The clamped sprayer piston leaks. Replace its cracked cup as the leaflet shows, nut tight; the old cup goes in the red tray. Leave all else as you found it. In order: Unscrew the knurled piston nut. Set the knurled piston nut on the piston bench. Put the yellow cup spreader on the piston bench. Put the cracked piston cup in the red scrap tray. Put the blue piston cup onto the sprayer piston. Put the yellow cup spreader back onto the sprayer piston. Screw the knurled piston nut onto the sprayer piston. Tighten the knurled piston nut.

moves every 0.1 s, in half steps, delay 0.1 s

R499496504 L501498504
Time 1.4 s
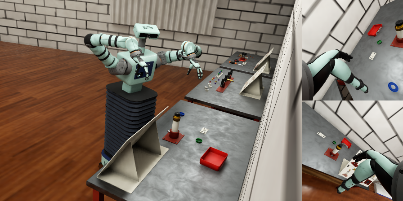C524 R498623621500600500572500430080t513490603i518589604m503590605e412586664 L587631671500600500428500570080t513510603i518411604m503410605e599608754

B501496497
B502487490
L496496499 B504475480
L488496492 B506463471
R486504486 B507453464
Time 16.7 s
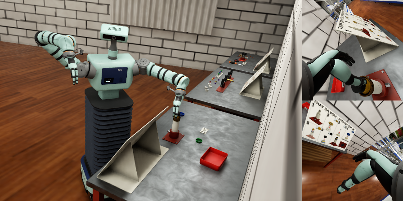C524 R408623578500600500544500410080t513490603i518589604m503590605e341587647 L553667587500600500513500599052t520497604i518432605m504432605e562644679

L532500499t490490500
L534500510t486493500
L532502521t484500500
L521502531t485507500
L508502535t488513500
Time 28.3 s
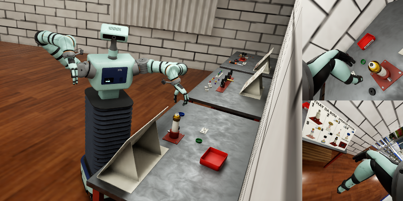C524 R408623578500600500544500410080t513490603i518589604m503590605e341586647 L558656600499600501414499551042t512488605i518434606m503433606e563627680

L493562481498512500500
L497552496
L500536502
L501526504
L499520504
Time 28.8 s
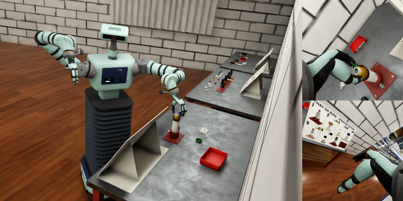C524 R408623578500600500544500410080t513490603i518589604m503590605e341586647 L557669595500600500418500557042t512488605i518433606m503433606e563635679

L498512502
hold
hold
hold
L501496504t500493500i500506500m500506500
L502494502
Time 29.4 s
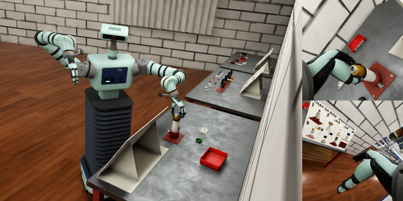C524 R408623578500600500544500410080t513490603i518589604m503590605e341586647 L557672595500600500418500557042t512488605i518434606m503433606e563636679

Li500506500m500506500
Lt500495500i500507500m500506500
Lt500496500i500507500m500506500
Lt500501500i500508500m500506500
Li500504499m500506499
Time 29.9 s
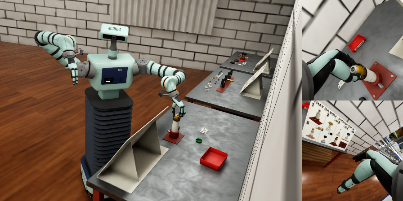C524 R408623578500600500544500410080t513490603i518589604m503590605e341586647 L557672595500600500418500557025t512481605i518443606m503443606e563636679

Lt501497499i500504499m500501499
L499496504t501487498i499506498m500502499
L499482504t502479495i499511497m500503498
L498468502t502476493i499514495m501506497
L500456502t502478493i499515495m501507497
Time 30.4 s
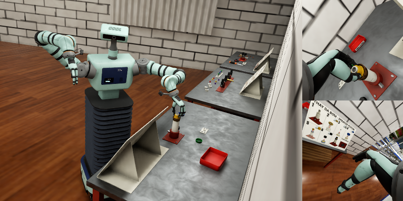C524 R408623578500600500544500410080t513490603i518589604m503590605e341586647 L557669595500600500418500557022t513479605i518445606m503445605e563635679

L503448506i499516494m501508497
L519440517
L540446532
L556492541
L563546546
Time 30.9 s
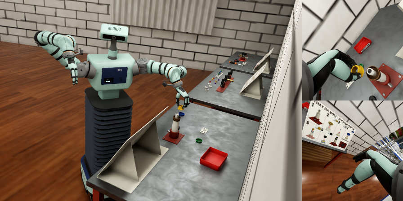C524 R408623578500600500544500410080t513490603i518589604m503590605e341586647 L565658601500600500418500557021t513479604i518446606m503445605e566629685

L562574542
L555582537
L549586536
L547588537
L547588537
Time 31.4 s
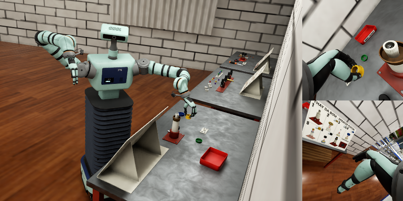C524 R408623578500600500544500410080t513490603i518589604m503590605e341586647 L580682611499600500418499557021t513479604i518446606m503445605e571640699

L544584533
L533576525
L519566515
L507546507
L501528504500500498500
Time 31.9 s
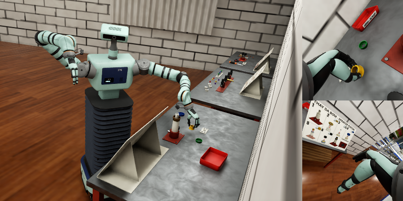C524 R408623578500600500544500410080t513490603i518589604m503590605e341586647 L588701617499600500418499557021t513479604i518446606m503445605e572647705

L498518502
L496516503
L498508502t501478493i499515495m500507498
hold
hold
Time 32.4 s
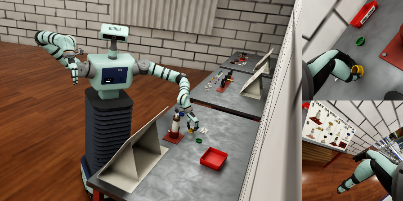C524 R408623578500600500544500410080t513490603i518589604m503590605e341586647 L588706617500600500418500557021t512479604i518446606m503445605e572650705

hold
hold
L498498500
hold
L498496500
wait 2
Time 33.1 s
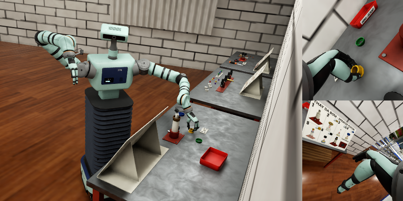C524 R408623578500600500544500410080t513490603i518589604m503590605e341586647 L587706617500600500418500557021t512479604i518446606m503445605e571650705

hold
Lt501489498i500508498m500504499
Lt500501500i500501500m500501500
Li500499500m500499500
L500494502t500501500i499498500m500498500
L500476502t500501500i500498500m500497500
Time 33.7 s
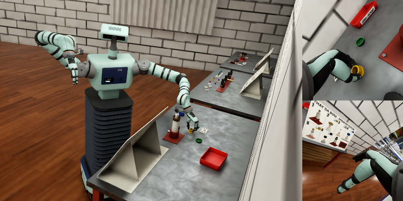C524 R408623578500600500544500410080t513490603i518589604m503590605e341586647 L588705617500600500418500557025t512482605i518444606m503444606e571650705

L498454500500502500500t500502500i500497500m500497500
L491430497500508500500t501507499i500491499m500492499
L485412494500514500500t501511500i500486500m501487500
L478402488500516500500t501514500i500484500m501484500
L473400484500518500500t500510500i500489500
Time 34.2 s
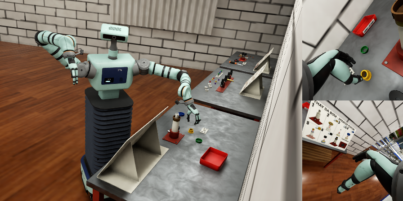C524 R408623578500600500544500410080t513490603i518589604m503590605e341586647 L585689615500600500422500563043t512489604i518433606m503433605e572644705

L470398481500518502500t500505500
L466400479500518502500
L460404476500520500500
L452410469500520500500
L441428461500520500500
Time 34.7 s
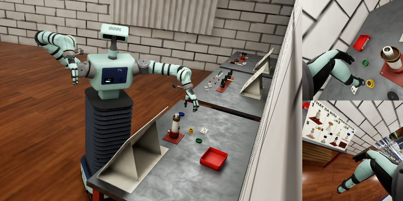C524 R408623578500600500544500410080t513490603i518589604m503590605e341586647 L576662608500600500435500576059t512497605i518425606m504425606e572634700

L429452453500522500500
L427494451500522500500
L432536457498522500500
L457560473498520500500
L480566489498516500500
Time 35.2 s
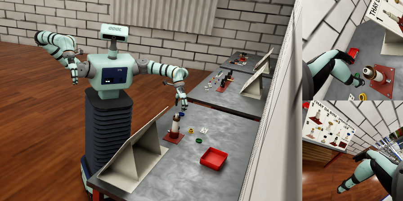C524 R408623578500600500544500410080t513490603i518589604m503590605e341586647 L558660596500600500452500588059t512497605i518425606m504425605e567633687

L494556499498510500500
L501542504
L501532504
L498526502
L498514502
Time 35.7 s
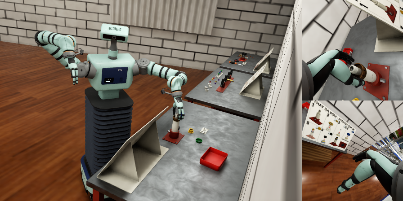C524 R408623578500600500544500410080t513490603i518589604m503590605e341586647 L557674595500600500458500591059t512497605i518425606m504425605e567642687

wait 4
L500498502
hold
hold
L501496504
hold
hold
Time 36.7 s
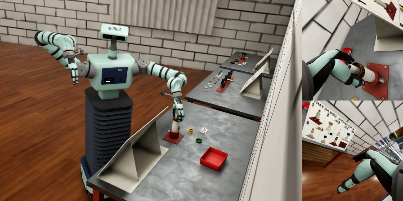C524 R408623578500600500544500410080t513490603i518589604m503590605e341586647 L557675595500600500458500591059t512497605i518425606m504425605e567643688

Lt500498500i500502500m500503500
Lt500495500i500504500m500505500
hold
Lt500496500i500504500m500505500
L498496502t500496500i500504500m500505500
Lt500496500i500504500m500505500
L498498502t500496500i500504500m500505500
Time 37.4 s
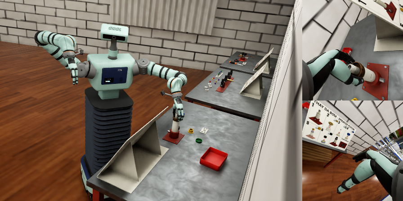C524 R408623578500600500544500410080t513490603i518589604m503590605e341586647 L557675595500600500458500591048t513491605i518430606m504431606e567642688

Lt500496500i500505500m500506500
Lt500501500i500505500m500501500
Li500505500
L500488502t500495499i500503499m500502499
L500472502t501485498i499507498m500505498
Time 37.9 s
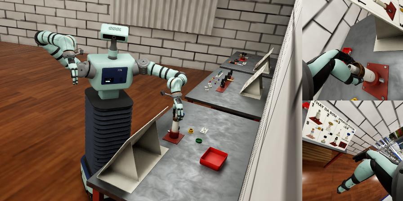C524 R408623578500600500544500410080t513490603i518589604m503590605e341586647 L557675595500600500458500591043t512491605i518436606m504435606e567643688

L498458502t502477496i499511498m500508498
L498448502i499512498
L502438510500498500500t502478496i500513498m500508499
L506428525502496500500i500514497
L509426543500494500500t501479496m500508498
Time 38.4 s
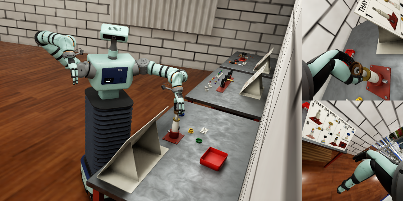C524 R408623578500600500544500410080t513490603i518589604m503590605e341586647 L557664595500600499457501590039t513488604i518436605m503436605e567637687

L512428559500494500500
L517430568500494500500
L518430572500492502500
L518432572502492502500
L516432570502494500500
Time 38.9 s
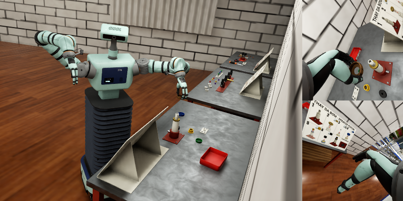C524 R408623578500600500544500410080t513490603i518589604m503590605e341586647 L560644611500600499452501588039t513488604i518436605m503437605e571625699

L516432570502494500500
L518434570502492500500
L514444560
L509458543500496502500
L504474526
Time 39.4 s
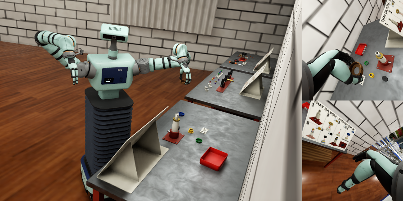C524 R408623578500600500544500410080t513490603i518589604m503590605e341586647 L565627629501600500447501585039t512488604i518436605m503437605e571615714

L502488510
hold
hold
hold
B503499497
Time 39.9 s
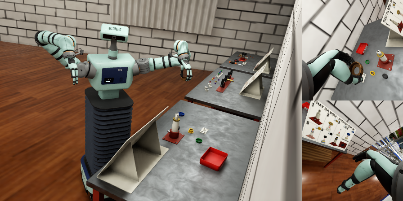C524 R408623578500600500544500410080t513490603i518589604m503590605e341586647 L565624632500600500446500584039t512488604i518436605m503437605e571614716

B513496487
L500498498 B525492475
B537488463
B547484454
B553481447
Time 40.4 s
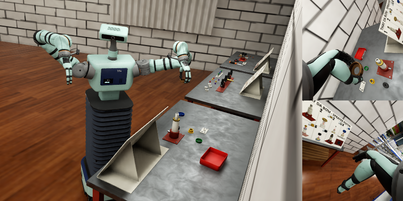C524 R400622572500600499537499407080t513490603i518589604m503590605e339586643 L561624615500600499452501588039t512488604i518436605m503437605e572614695

B556480444
B555481445
B551483449
B544485456
B534488466
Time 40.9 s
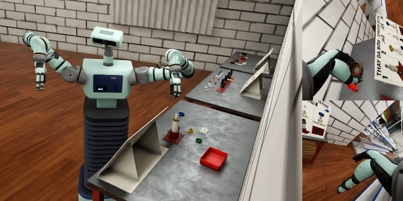C524 R372623547500600500516500401080t513490603i518589604m503590605e327587633 L538624553500600500473500596039t512488604i518436605m503437605e567614628

B522493478
B509497491
hold
hold
hold
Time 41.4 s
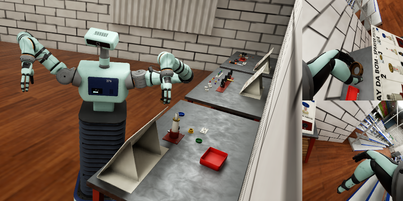C524 R364623543500600500510500401080t513490603i518589604m503590605e325587632 L530624540500600500478500598039t512488604i518436605m503437605e565614618

hold
hold
hold
hold
hold
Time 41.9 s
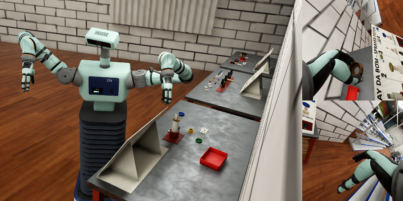C524 R364623542500600501510501401080t513490603i518589604m503590605e325586631 L531625539500600500478500598039t512488604i518436605m503437605e564614617

hold
L521498503500492500500
L546504498500482500500
L571512500500472500500
L589522501500464500500
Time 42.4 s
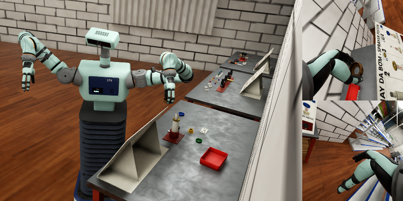C524 R364623543500600500511500401080t513490603i518589604m503590605e325586631 L538625540499600500469500595039t512488604i518436605m503437605e566614621

L596536504500460500500
L594550505500460498500
L585560502500458498500
L579570501500458498500
L573574500500460498500
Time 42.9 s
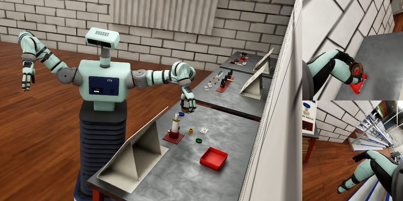C524 R364623543500600500511500401080t513490603i518589604m503590605e325586631 L563639541499600500435500576039t512488604i518436605m503437605e569617628

L571576500500462498500
L569578503500462498500
L569580503500462498500
L571580502500462500500
L571578500500462500500
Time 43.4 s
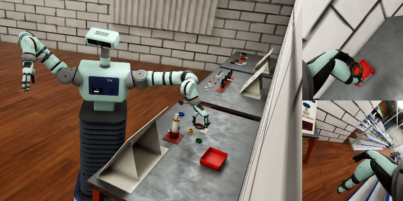C524 R364623543500600500511500401080t513490603i518589604m503590605e325586631 L581659541500600500414500551039t512488604i518436605m503437605e570622627

L569578501500460498500
L569578501500460498500
L567578501498462498500
L563574502498464498500
L549556502500472498500t501478496i498513498m501508498
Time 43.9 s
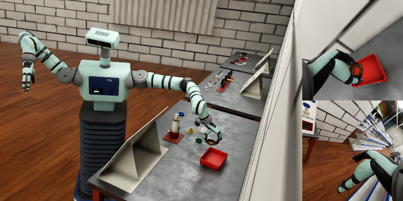C524 R364623543500600500511500401080t513490603i518589604m503590605e325586631 L603684541499600500401499512039t512488604i518436605m503437605e568634617

L533536501500482498500
L514518502
L502504502500498498500
hold
L496494503500500498500
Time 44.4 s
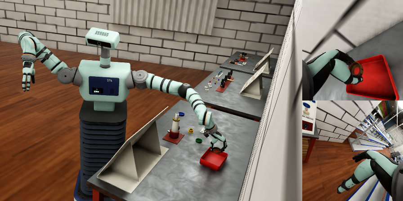C524 R364623543500600500511500401080t513490603i518589604m503590605e325586631 L610691541499600500400499500039t512488605i517436606m503436605e566638614

L498496502
L498500500
L494510503
L493524505
L493540505
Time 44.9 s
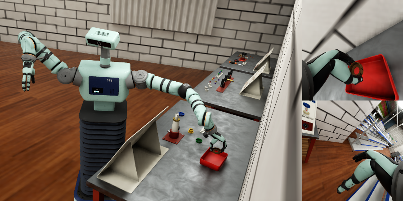C524 R364623543500600500511500401080t513490603i518589604m503590605e325586631 L609692541500600500400500500039t512488605i517436606m503436605e567638614

L495550505
L499544504t500478496i500513497
L498532502
L498522502
L498516502
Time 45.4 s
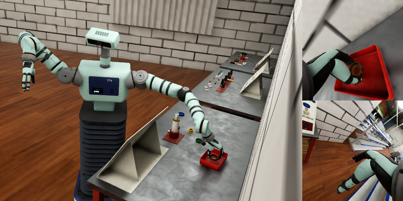C524 R364623543500600500511500401080t513490603i518589604m503590605e325586631 L609704542500600500400500500039t511488605i517437605m503436605e566644613

L498508502
hold
hold
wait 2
L498496500
hold
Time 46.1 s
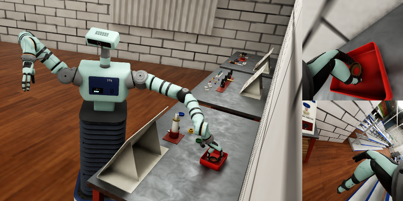C524 R364623543500600500511500401080t513490603i518589604m503590605e325586631 L609707542500600500400500500039t511488605i517437605m503436605e566645612

Lt503478496
hold
L498496502
hold
Lt501489499i500506499m500504499
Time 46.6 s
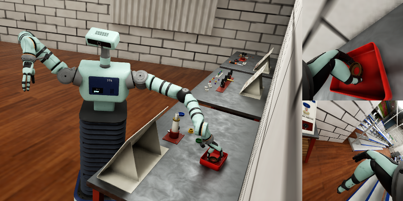C524 R364623543500600500511500401080t513490603i518589604m503590605e325586631 L608707541500600500400500500039t512488605i517437605m503437605e565645612

Lt499500500i500501500m500501500
L498496502500498500500t500501500i500499500m500499500
Lt500501500i500498500m500498500
L498488502t500501500i500498500m500497500
L498474502500502500500t500502500i500497500m500497500
L498460502t500507500i500491500m500491500
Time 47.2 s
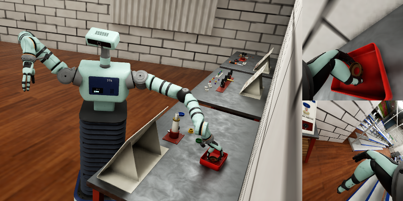C524 R364623543500600500511500401080t513490603i518589604m503590605e325586631 L608706541500600500400500500044t511491605i518434605m503434606e566645612

L498448502t501511500i500486500m500487500
L498438502t501511500i500487500m500487500e502470502
L498432502e502466502
L500428502
L498426502
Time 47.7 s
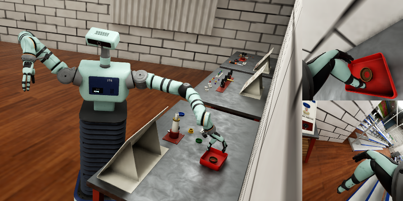C524 R364623543500600500511500401080t513490603i518589604m503590605e325586631 L608691542500600500400500500071t512503605i518419606m503419606e567637614

L498434502
L498454502
L498472502
hold
L498494500
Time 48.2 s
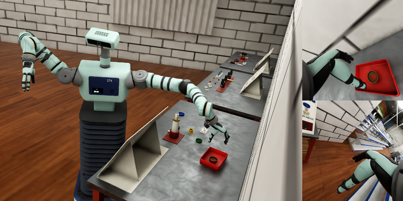C524 R364623543500600500511500401080t513490603i518589604m503590605e325587631 L608678542500600500400500500072t512504605i518419606m503419606e567632615

hold
hold
B499499503
B495495513
L499496504 B490489528
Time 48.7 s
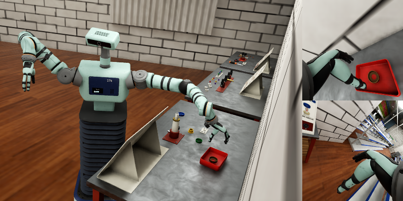C524 R366623542500600500512500401080t513490603i518589604m503590605e325587630 L610679545500600501400500498072t512504605i518419606m503419606e567632618

B485484541
B480480552
B477476561
B476474568
B475473571
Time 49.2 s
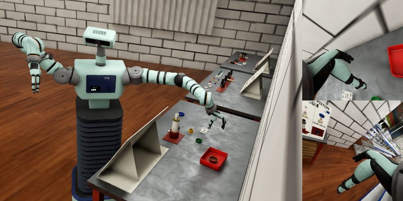C524 R376623540500600500530500405080t513490603i518589604m503590605e320587620 L615678587500600500402500480072t512504605i518419606m503419606e561632646

B474472570
B476474566
B479477560
B481481551
B485485539
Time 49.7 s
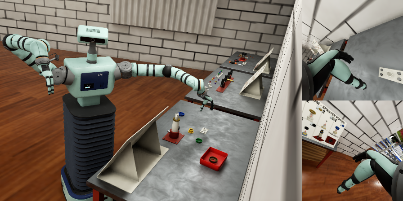C524 R390623539500600500553500415080t513490603i518589604m503590605e318586602 L611678644500600500410500456072t512504605i518419606m503419606e543632689

B491490525
B496496511
hold
hold
hold
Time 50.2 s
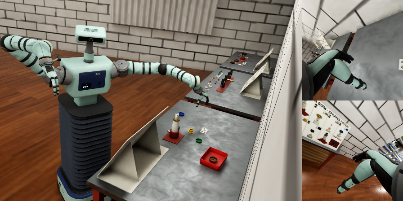C524 R395623538500600500558500419080t513490603i518589604m503590605e318586596 L608678658500600500413500451072t512504605i518419606m503419606e535632701

hold
hold
hold
hold
hold
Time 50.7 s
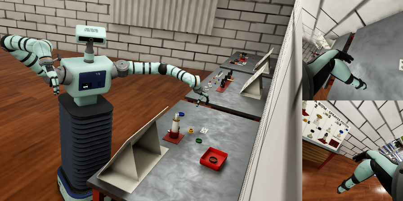C524 R394623539500600500558500419080t513490603i518589604m503590605e317587596 L607678658500600500413500451072t512504605i518419606m503419606e535632702

hold
L484506511
L467514520500498500500
L450526531500496500500
L436536541500496500500
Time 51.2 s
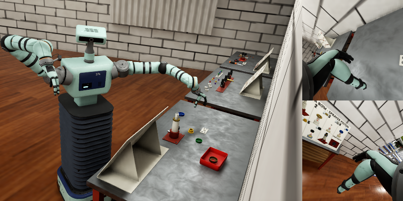C524 R395623539500600500558500419080t513490603i518589604m503590605e317587596 L603681660500600500413500450072t512504605i518419606m503419606e535631705

L428540544498496500500
L426542545498494502500
L428542544500494502500
L432538542500496502500
L446528531500496502500
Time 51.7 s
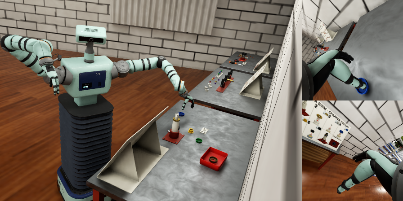C524 R395623539500600500558500419080t513490603i518589604m503590605e317587596 L582694673501600500416501446072t512504605i518419606m503419606e529625723

L465520522
L482508513500498502500
L493500505
hold
hold
L498496500
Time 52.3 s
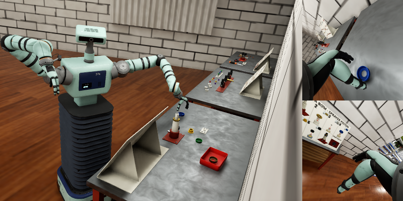C524 R395623539500600500558500419080t513490603i518589604m503590605e318587596 L577697676500600500417500445072t512504605i518419606m503419606e527623725

hold
L498498500t500498500i500502500m500502500
L498508502t500496500i500504500m500504500
L498520502m500504500
L498530502t500496500i500504500m500504500
L496536503t500496500i500504500m500505500
L496532503i500504500
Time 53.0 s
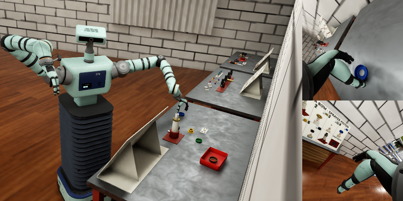C524 R395623539500600500558500419080t513490603i518589604m503590605e318587596 L577702676500600500417500445064t512500605i518423606m503423606e528626724

L498522502t500497500i500504500m500505500
L498510500t500497500i500504500m500505500
Lt500497500i500504500m500505500
Lt500497500i500504500m500505500
Lt500496500i500505500m500505500
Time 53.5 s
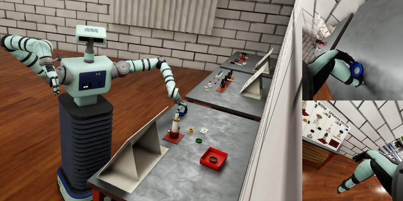C524 R395623539500600500558500419080t513490603i518589604m503590605e317587596 L577708676500600500417500445053t512495605i518429606m503430606e529628723

Li500505500m500505500
Lt500496500i500505500m500506500
Lt500496500i500505500m500506500
Lt500496500i500506500m500506500
L498494502t500500499i500501500m500501500
